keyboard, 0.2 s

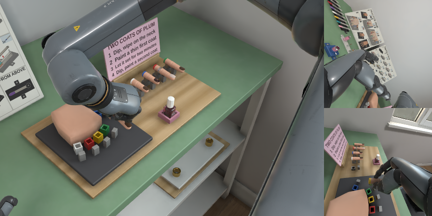R -56 599 605, -20 92 33, 95 9 31, 1, tips 16 35 123, 25 60 124, 6 45 64, -13 42 57. L -212 435 251, 1 -15 99, 96 -28 -5, 96, tips 17 13 122, 29 -106 123, 6 -107 125, -18 -107 121. Base. Camera 702, 6 69 72, 100 -8 0

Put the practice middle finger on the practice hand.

R> a3 f3 s14 k1 q7 x1
